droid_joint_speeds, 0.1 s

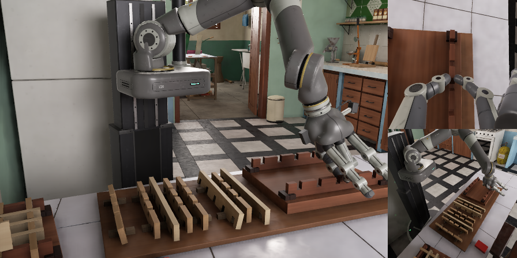R joints -47 62 -51 97 71 69 -52, 673 212 82, 18 38 -91, 96 -26 8, 5, tips 0 -16 175, 30 126 156, 0 13 177, -30 126 156. Torso joints 862. Base. Camera 1189 -523 415, -83 50 -26, 51 86 0

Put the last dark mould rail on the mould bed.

[0.00, 0.00, 0.00, 0.00, 0.00, 0.00, 0.00, 1.00, 0.000, -0.031, 0.010, 0.000, 0.000, 0.000, 0.000, 0.041, 0.011, 0.000, 0.000, 0.000, 0.000, 0.000, 0.000, 0.00]
